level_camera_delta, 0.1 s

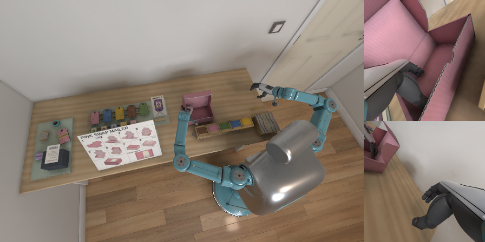R 542 989 671, -21 95 23, -65 -31 70, 55, tips 15 12 124, 21 82 125, 4 82 126. L 77 1133 552, 0 100 1, -26 1 -97, 96, tips 13 11 123, 21 -106 124, 4 -106 126. Base. Camera 1151, 2 91 41, 100 -2 0

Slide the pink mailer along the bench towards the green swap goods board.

R499501501500500500501t500500500i500500500m500500500 L499503499498499500500t503513494i500500500m498492498 B501505500
